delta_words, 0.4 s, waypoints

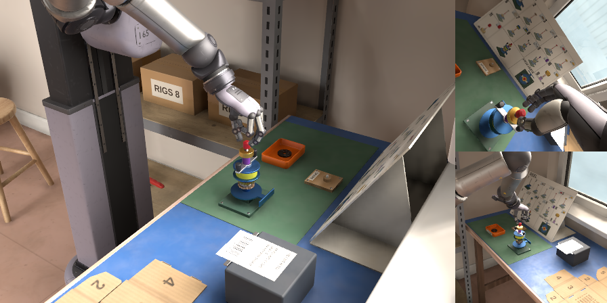R 32 494 892, 0 100 -1, 88 0 -48, 17, tips 12 24 104, 20 54 106, 5 54 105, -8 34 55. Base. Camera 652, -1 51 86, 100 1 0

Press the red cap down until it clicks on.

R up 5 away 1 tipaway 1 close 14t500505500i500490499m500492500r500500499 B500500500
